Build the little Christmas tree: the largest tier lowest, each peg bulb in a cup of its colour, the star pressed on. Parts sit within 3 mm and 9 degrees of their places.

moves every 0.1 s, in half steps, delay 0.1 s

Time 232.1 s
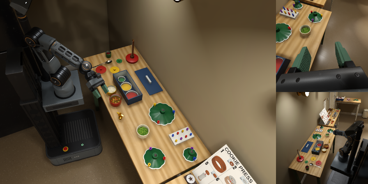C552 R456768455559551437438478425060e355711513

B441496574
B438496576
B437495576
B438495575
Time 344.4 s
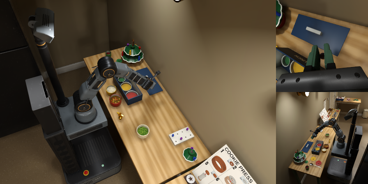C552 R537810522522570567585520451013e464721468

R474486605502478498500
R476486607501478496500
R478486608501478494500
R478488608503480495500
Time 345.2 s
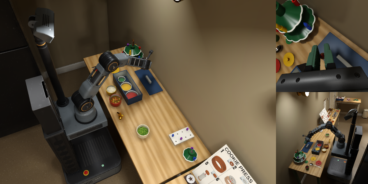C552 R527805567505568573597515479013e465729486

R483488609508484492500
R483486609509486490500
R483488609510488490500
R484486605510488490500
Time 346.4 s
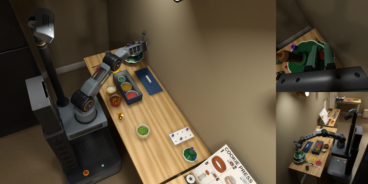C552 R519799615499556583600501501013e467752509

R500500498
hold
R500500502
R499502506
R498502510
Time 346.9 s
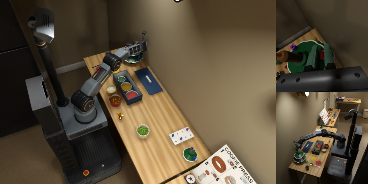C552 R519799615499556583600501501013e467752509

R497502512
R497504512
R497504512
R498504510
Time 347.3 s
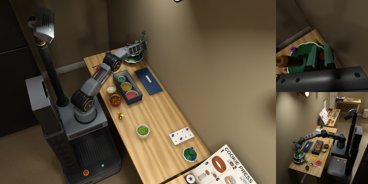C552 R518800617499556583600501501013e467755511

R499506506
R500510502
R500510500
R500512500
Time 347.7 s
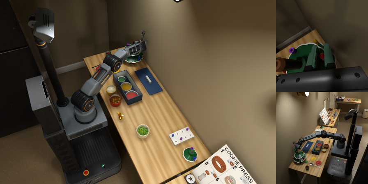C552 R518801618499556583600501501013e467757512

R500512500
R500512500
hold
R500504500
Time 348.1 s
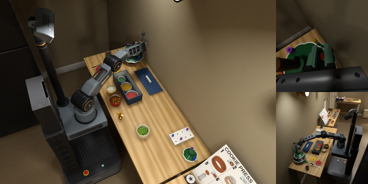C552 R518804618499556583600501501013e468757512

hold
hold
R500500498500500500515
hold
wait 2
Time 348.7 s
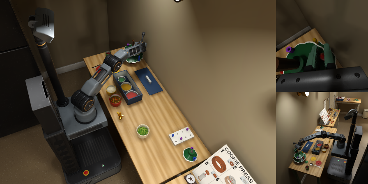C552 R518804618499556583600501501013e468757512

hold
hold
hold
hold
R501486494
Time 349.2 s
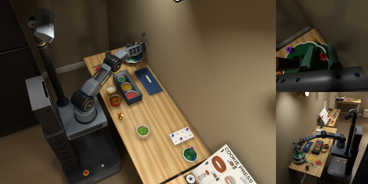C552 R518804618499556583600501501028e468757512

R506474483498502502500
R513470462495506505500
R518480440490510508500
R523494419488514509500
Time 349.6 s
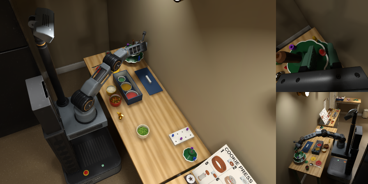C552 R520799613500558581600503498028e467753509

R527506401485516511500
R529512392485518511500
R529516390487518511500
R530516388488520509500
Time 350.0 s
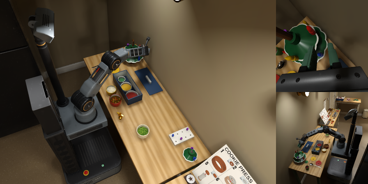C552 R525801593505566575598510486028e467740500

R530516388490520510500
R530516388490522508500
R531518390490522508500
R533518391490522508500
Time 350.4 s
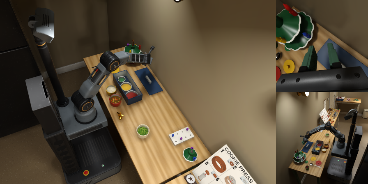C552 R531804569511571569594514470028e466731489

R535516391492524506500
R537516391493524505500
R537518391495524505500
R541518392495526505500
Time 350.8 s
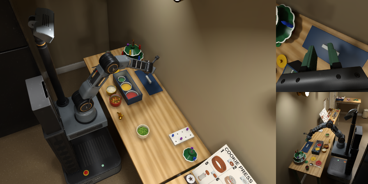C552 R538807547519575563587516454028e466726480

R543518393495526503500
R544516395495526503500
R546518396495526503500
R550518397496526501500
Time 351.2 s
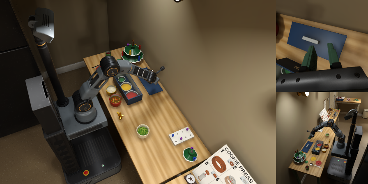C552 R547811525528578556577517438028e468725472

R552518399496526499500
R554518399497526497500
R558516400497526497500
R559516403498524498500
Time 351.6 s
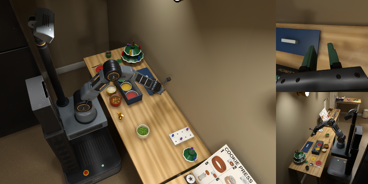C552 R558815503538579549564515425028e471726466

R561516403499524496500
R563516404497522493500
R564514406497522493500
R567516404497522493500
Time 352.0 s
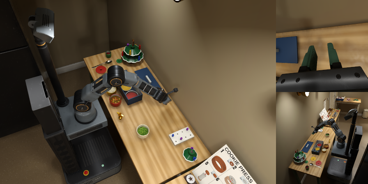C552 R571818483548578541551513415028e477730459

R568514407498522491500
R568514407496520489500
R568514407496518489500
R570512407497518487500
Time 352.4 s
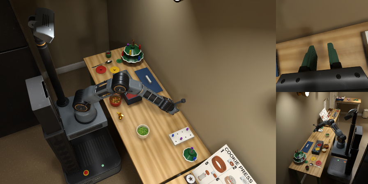C552 R585821464558575531539508408028e484737452

R570512409497518487500
R567512411497518485500
R564510416495516485500
R556508427495512487500
